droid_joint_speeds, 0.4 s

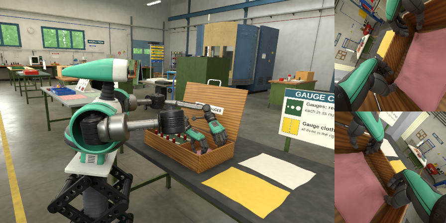R joints 105 4 -104 90 -123 96 -70, 522 52 82, 9 -12 -99, 90 -41 13, 26, tips 15 26 124, 21 67 125, 4 67 125, -12 68 121, -27 70 110. L joints 96 39 -93 63 122 -55 -73, 659 161 81, 26 -1 -96, -14 99 -5, 26, tips 15 -27 124, 21 -68 126, 4 -68 125, -12 -68 121, -28 -70 109. Torso joints 228. Base. Camera 261 -986 573, 7 97 -25, 100 -7 3

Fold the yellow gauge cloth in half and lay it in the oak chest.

[0.15, 0.01, 0.15, 0.03, 0.14, 0.11, -0.09, 0.73, 0.000, 0.000, 0.000, 0.000, 0.000, 0.000, 0.000, 0.000, 0.000, 0.000, 0.000, 0.000, 0.000, 0.000, 0.000, 0.16, 0.07, 0.05, 0.10, -0.05, -0.16, 0.23, 0.73, 0.000, 0.000, 0.000, 0.000, 0.000, 0.000, 0.000, 0.000, 0.000, 0.000, 0.000, 0.000, 0.000, 0.000, 0.000, 0.000, 0.000, 0.000, 0.000]
